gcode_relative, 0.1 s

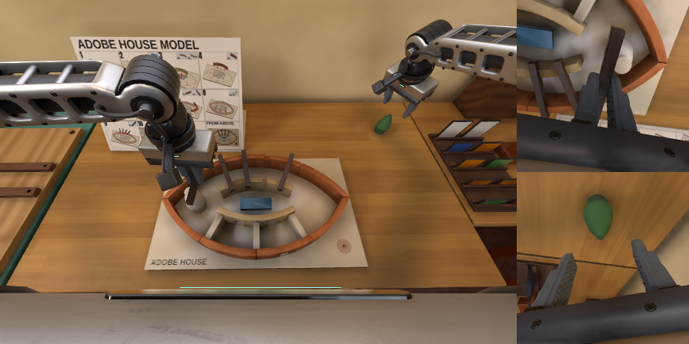R 596 -409 105, 18 -30 -94, 86 51 0, 62. L 326 131 148, -1 0 -100, 7 100 0, 11. Base. Head 0 58. Camera 109 0 516, 53 0 -85, 0 -100 0

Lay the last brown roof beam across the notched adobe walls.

T2 G91 G1 X12.0 Y-22.9 Z4.5 A0.0 B0.0 C0.0 S0.0
